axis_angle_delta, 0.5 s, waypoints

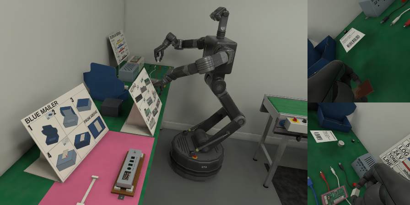R 453 -174 199, 0 0 -100, 97 24 0, 5, tips 16 32 124, 16 59 126, 6 45 63, -10 43 56, -22 42 51. L 481 188 29, 2 -1 -100, -93 37 -3, 17, tips 14 -24 124, 15 -67 125, 6 -45 64, -10 -43 56, -21 -41 52. Base. Camera 663 1741 726, -10 -89 -44, -99 7 8

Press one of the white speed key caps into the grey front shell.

right position: 0.0 -0.1 0.0; rotation: -0.03 0.30 -0.95 0.8; gripper: 0.1; thumb: 0.1 1.7 -0.5; index: 0.3 -1.7 -0.7; middle: 0.0 -0.1 0.1; ring: 0.0 -0.1 0.0; little: 0.1 -0.1 0.1
left position: 0.0 -0.1 -0.2; rotation: 0.01 1.00 0.07 0.6; gripper: 0.2; thumb: 0.0 -0.7 -0.1; index: 0.1 0.7 -0.1; middle: 0.0 0.0 0.0; ring: 0.0 0.0 0.0; little: 0.1 0.1 0.1
base: 0.0 0.0 0.0
